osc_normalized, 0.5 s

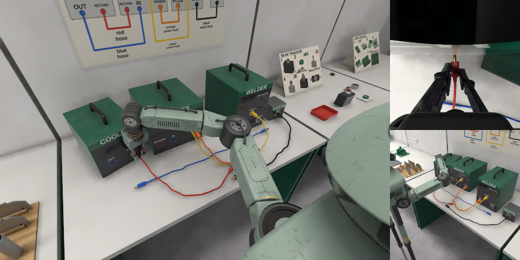R 818 192 924, 22 6 -97, 27 -96 1, 17. Base. Camera 170 253 1552, 68 -37 -63, -48 -88 0

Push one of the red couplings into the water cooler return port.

[0.073, 0.022, 0.001, 0.000, 0.000, 0.000, 1.00, 0.000, 0.000, 0.000]
